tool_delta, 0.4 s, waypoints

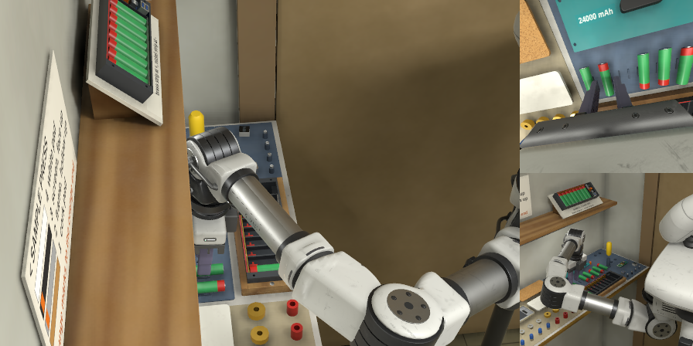R -91 985 856, -10 99 -1, -11 0 99, 26. Camera 1021, 0 68 73, 100 0 0

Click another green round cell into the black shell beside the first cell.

R499500517500500500500
